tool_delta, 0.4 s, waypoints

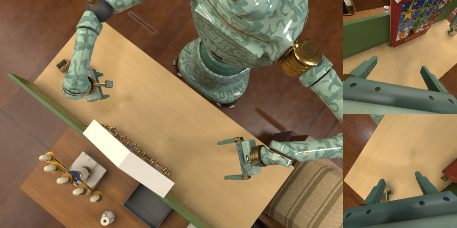R -273 1184 229, 21 96 18, 28 12 -95, 76. L 182 1084 -55, -70 71 -13, -18 0 98, 110. Base. Camera 1335, 0 100 10, 100 0 0

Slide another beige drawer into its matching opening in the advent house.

R457462517531508423500 L500500500 B500500500
